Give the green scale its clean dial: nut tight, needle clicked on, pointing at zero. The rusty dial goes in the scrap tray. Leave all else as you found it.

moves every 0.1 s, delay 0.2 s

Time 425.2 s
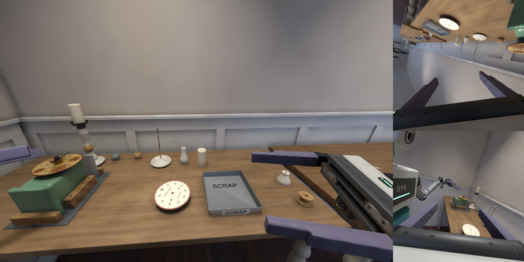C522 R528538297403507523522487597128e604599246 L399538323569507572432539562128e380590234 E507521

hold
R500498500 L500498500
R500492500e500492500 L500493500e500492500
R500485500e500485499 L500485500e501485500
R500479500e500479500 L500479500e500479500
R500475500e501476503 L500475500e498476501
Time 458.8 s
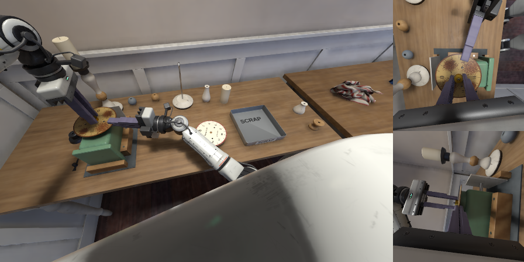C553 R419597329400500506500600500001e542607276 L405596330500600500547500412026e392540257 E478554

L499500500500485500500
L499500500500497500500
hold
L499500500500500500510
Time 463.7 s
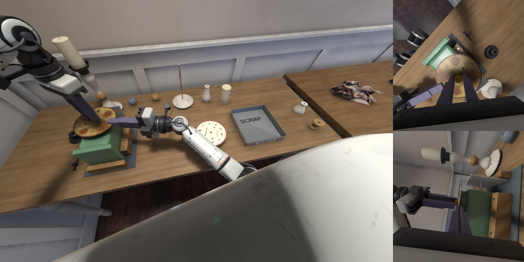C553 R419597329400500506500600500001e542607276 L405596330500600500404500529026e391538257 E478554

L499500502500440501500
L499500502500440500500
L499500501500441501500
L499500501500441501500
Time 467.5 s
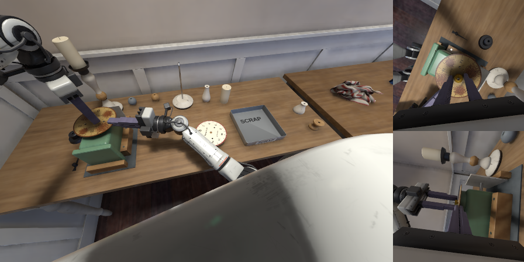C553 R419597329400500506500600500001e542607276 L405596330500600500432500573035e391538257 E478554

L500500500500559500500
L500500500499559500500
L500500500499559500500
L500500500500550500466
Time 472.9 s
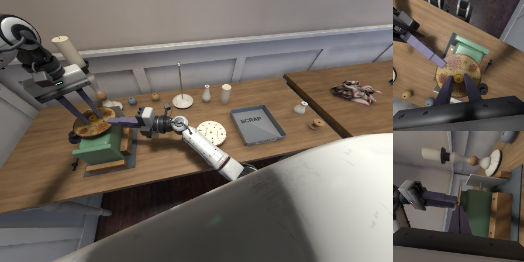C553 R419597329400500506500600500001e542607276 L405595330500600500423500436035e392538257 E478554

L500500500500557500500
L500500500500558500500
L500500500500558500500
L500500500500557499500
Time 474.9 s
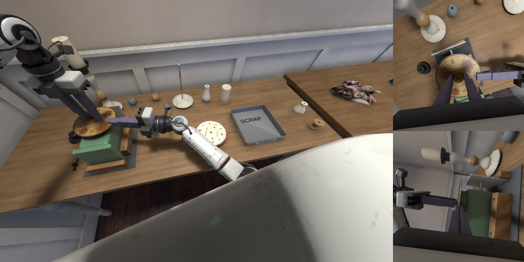C553 R419597329400500506500600500001e542607276 L405595330500600500600500501035e392536257 E478554

hold
hold
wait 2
L500500500500491500500
L500500500501469500500
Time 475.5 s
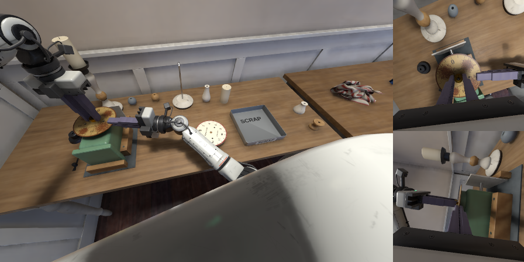C553 R419597329400500506500600500001e542607276 L405595330500600500600500502025e392536257 E478554

L500500500501451500500
L500500500500444500500
L500500500500443500500
L500500500500443500500
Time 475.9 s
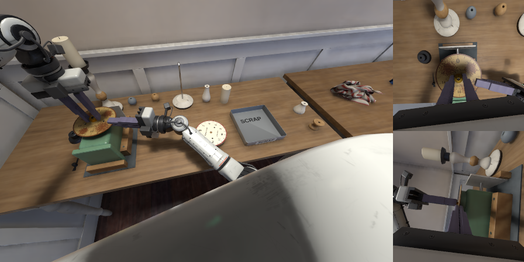C553 R419597329400500506500600500001e542607276 L405595330500600500591500542025e391536256 E478554

L500500500500442500500
L500500500500442500500
L500500500500443500500
L500500500500443500500
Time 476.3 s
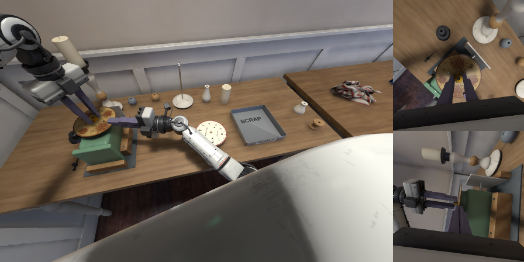C553 R419597329400500506500600500001e542607276 L405595330500600500526500596025e391537257 E478554

L500500500501443500500
L500500500500442500500
L500500500500442500500
L500500500500443500500
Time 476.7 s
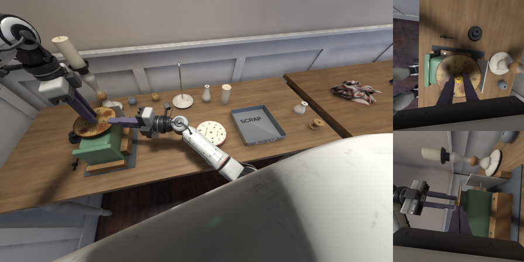C553 R419597329400500506500600500001e542607276 L405595330500600500444500583025e391537256 E478554

L500500500500443500500
L500500500500443501500
L500500500500443500500
L500500500500442500500
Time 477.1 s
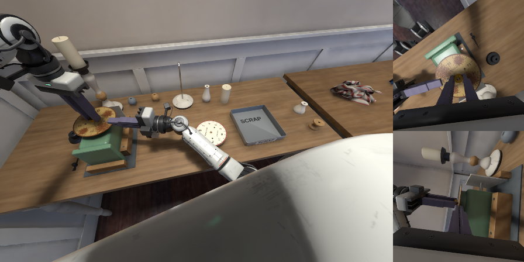C553 R419597329400500506500600500001e542607276 L405595330500600500400500510025e392538257 E478554

L500500500500442501500
L500500500500443501500
L500500500500443500500
L500500500500442500500
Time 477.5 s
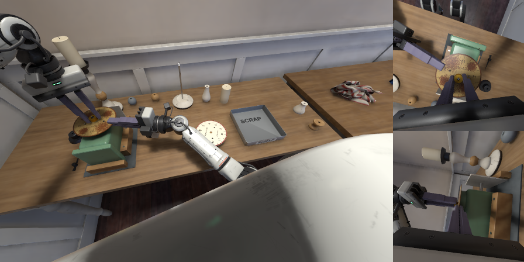C553 R419597329400500506500600500001e542607276 L405595330500600500428500430025e392538257 E478554

L500500500500442500500
L500500500500443500500
L500500500500443500500
L500500500500443500500
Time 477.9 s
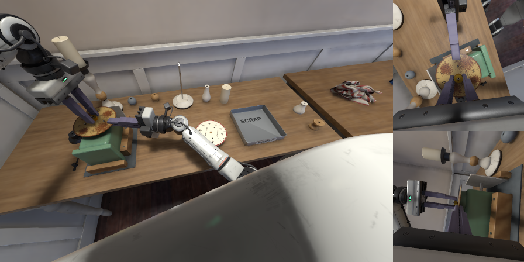C553 R419597329400500506500600500001e542607276 L405595330500600500507500400025e392539257 E478554

L500499500500452500500
L500497500500474500500
L500497500500492500500
L500498500
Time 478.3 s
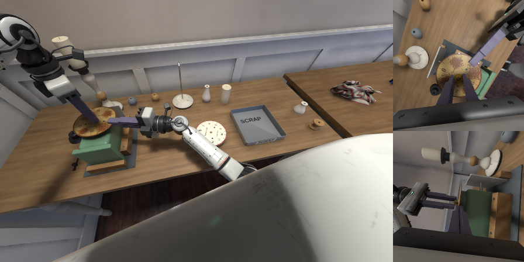C553 R419597329400500506500600500001e542607276 L405595330500600500577500437025e392540257 E478554

hold
hold
L500493500
L501485500
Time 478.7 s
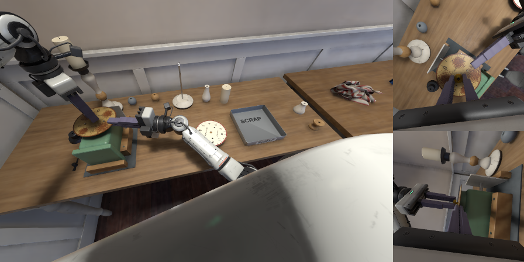C553 R419597329400500506500600500001e542607276 L405594330500600500582500443025e392540257 E478554

L502475500501502501500
R500499500 L505469500502504501500
R500493500 L511473500505508503500
R500486500 L516483500507512505500
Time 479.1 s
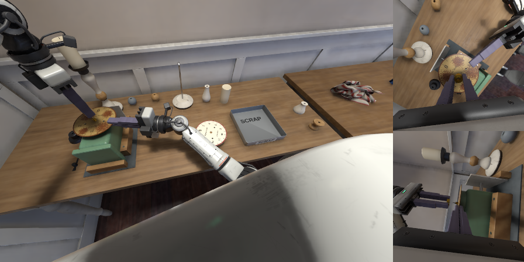C553 R419597329400500506500600500001e542607276 L406586330499600501581501441025e392537257 E478554

R502481500 L518491500509514505500e492496491
R506480501500501500500 L520496501509515505500
R515486502500502500500 L520498500509515505500
R527494503499502499500 L520497500509515505500
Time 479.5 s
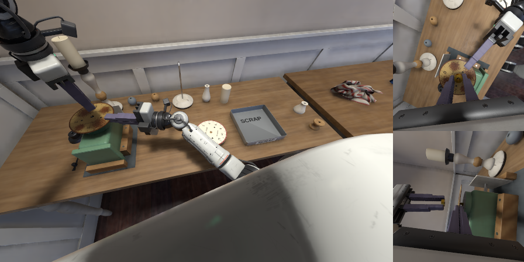C553 R420591329400500506500600500001e543607277 L413579330493599514568515428025e390533255 E478554

R543500505499504498500e532504490 L517498500507513504500
R555502507500505498500e541505486 L512498501505509503500
R561503508500505498500e546504485 L507499500503504501500
R563504509499505498500
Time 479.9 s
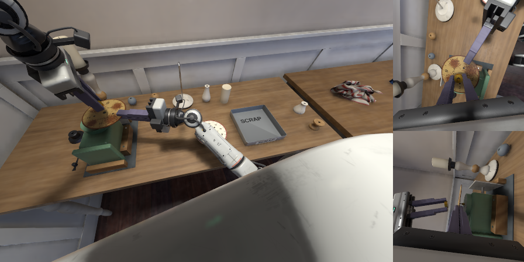C553 R435589331401503512503600499001e552609276 L421578330490596527550528418025e387534252 E478554

R564503509499506498500 L500500500500500500500
R565503508499506497500
R566503508499505497500
R565504509499505497500e544490480
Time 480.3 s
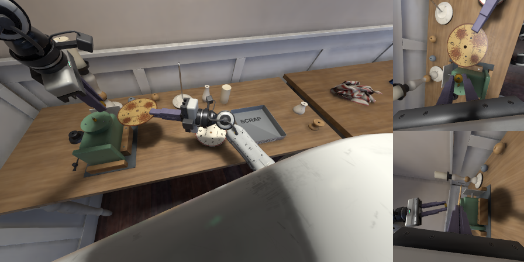C553 R462591335402508520507600498001e573610269 L422578330490595529548530418025e387534251 E478554

R565505509499506497500e539488477
R565506509499506496500e537485476
R566506509499506496500e533484476
R566507509499506496500e528484476
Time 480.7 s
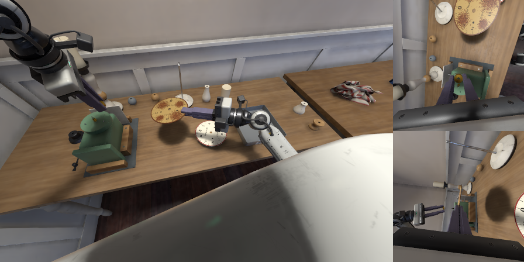C553 R491593339405514528513599495001e593605261 L422578330490595529548530418025e387534251 E478554

R566509510498506496500e524485478
R566510510498506495500e520485480
R566510509498506495500e516486482
R567510509497506495500e514487485
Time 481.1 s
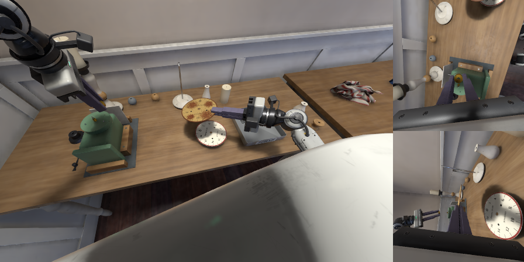C553 R520596343409521536519598491001e606598251 L422578330490595529548530418025e387534251 E478554

R567511509497506495500
R567511509497506495500
R567511509498507494500
R565511509498507494500
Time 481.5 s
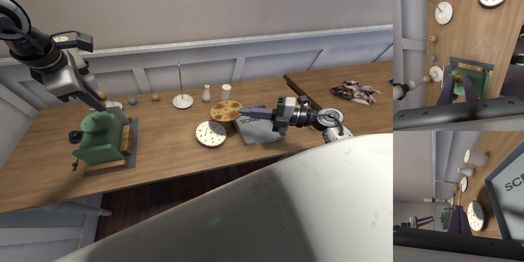C553 R548600346415530542526595486001e613592244 L422578330490595529548530418025e387534251 E478554

R558511508497505496500
R549512507498504496500
R535518505499504497500
R521525502
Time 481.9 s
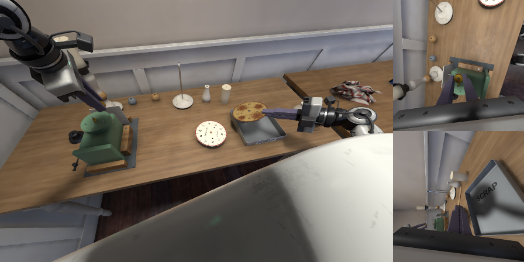C553 R574605350421538547532592480001e618587243 L422578330490595529548530418025e387534251 E478554

R509529501
R503528501
R500521500
R500513500
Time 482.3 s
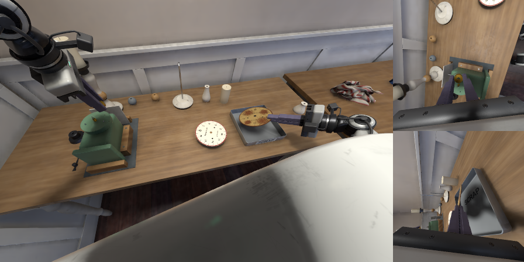C553 R582616351423540549534592478001e618587244 L422578330490595529548530418025e387534251 E478554

R500507500
hold
hold
hold
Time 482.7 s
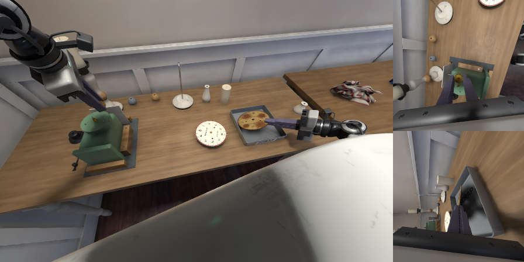C553 R582621351423540549534592478001e616589245 L422578330490595529548530418025e387534251 E478554

R500500500500500499526
hold
hold
hold
hold
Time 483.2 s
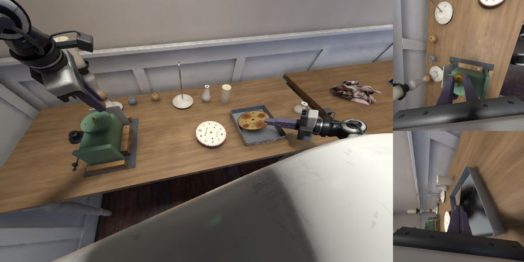C553 R582621351423541549535591478006e616589245 L422578330490595529548530418025e387534251 E478554

hold
R501502500498500498500
R501506499496500494500e504496501
R501509499494500490500
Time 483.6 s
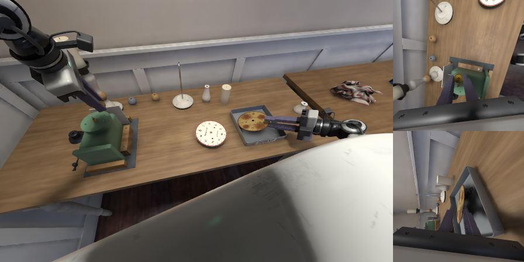C553 R582621351423541549535591478027e616589245 L422578330490595529548530418025e387534251 E478554

R502511499492500487500
R502513499490500486500
R503513499490501486500
R505510497493500489500
